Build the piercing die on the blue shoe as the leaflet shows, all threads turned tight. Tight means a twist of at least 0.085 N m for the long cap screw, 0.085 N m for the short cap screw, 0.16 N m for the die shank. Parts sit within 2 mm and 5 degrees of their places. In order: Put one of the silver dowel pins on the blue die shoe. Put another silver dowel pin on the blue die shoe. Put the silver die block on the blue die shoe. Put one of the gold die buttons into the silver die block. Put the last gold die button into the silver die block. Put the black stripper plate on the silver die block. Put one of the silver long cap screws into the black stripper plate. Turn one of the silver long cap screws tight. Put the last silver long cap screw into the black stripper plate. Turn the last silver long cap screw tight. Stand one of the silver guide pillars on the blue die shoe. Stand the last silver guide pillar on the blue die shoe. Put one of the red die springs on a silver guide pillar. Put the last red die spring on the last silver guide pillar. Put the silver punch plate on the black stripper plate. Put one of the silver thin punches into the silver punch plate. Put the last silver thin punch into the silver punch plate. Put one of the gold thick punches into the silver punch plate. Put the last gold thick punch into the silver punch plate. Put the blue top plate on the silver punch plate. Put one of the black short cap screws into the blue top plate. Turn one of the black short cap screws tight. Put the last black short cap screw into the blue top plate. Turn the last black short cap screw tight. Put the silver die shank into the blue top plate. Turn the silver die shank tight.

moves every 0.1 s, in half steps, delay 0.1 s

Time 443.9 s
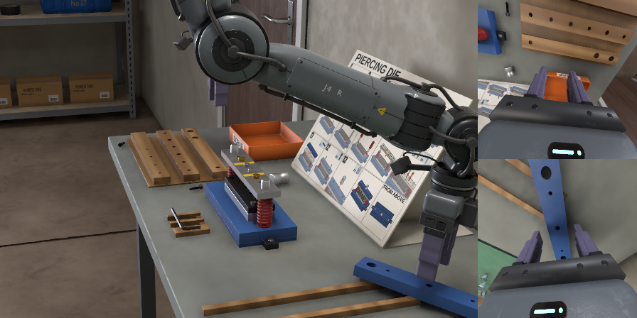C521 R581640496489599496552509585063e503551493 L494616645500600500470500595040e438515682

R496540498
R496530498
R497520500
R500508500
hold
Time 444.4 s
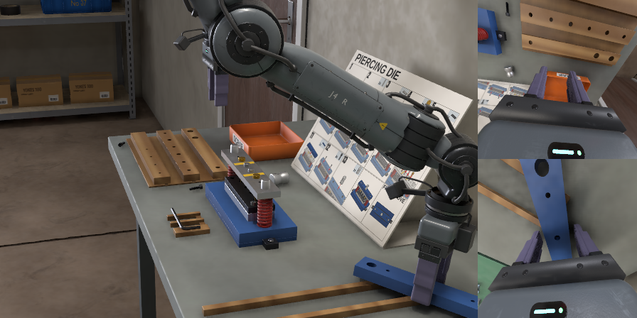C521 R580649495489599496552509585063e507549494 L494616645500600500470500595040e438515682

R500500500499500499460
R500500500500500500460
R499500501500500500460
R500500500
R499502499500500500460
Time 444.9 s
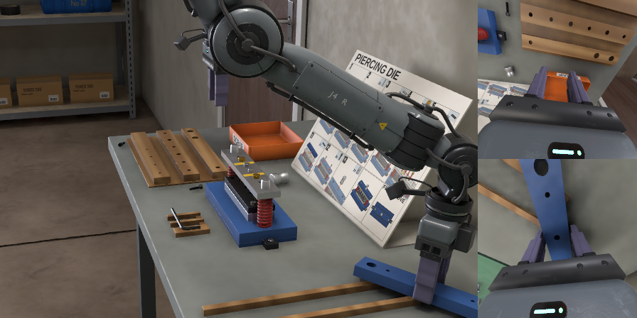C521 R580648495490599496552509585044e507549494 L494616645500600500470500595040e438515682

R500502500500500500490
R500502500500500500490
R500502500500500500490
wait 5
R500482500
R499462501
R498440507500502500500
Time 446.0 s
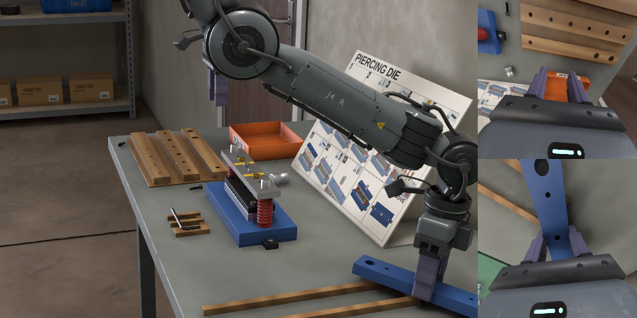C521 R579645495490599496552509585044e504551493 L494616645500600500470500595040e438515682

R492426515500504500500
R473436533500510497500
R454454550500514497500
R442470561501516499500
R442474567501518499500
